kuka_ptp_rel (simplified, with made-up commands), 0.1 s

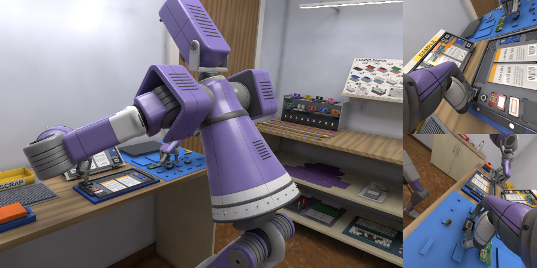R joints 94 58 -91 108 101 -47 -53, 415 -135 814, 0 0 -100, 0 100 0, 17, tips 17 24 107, 18 68 108, 7 44 70, -10 41 62. L joints 64 65 -52 108 74 -47 -11, 483 234 831, 1 0 -100, -71 71 -1, 0, tips 21 -44 80, 18 -44 123, 7 -43 74, -10 -40 66. Torso joints 414. Base. Camera -536 728 1316, 64 -72 -25, -74 -67 5

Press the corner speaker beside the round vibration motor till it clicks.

R: PTP_REL {A1 0.32, A2 0.15, A3 0.26, A4 0.27, A5 0.14, A6 -0.43, A7 0.27}
R: GRIP(2.3)
R: SET_middle({middle_x 0.0, middle_y 0.0, middle_z -1.2})
L: PTP_REL {A1 -0.21, A2 -0.18, A3 -0.09, A4 -0.35, A5 -0.08, A6 0.29, A7 -0.26}
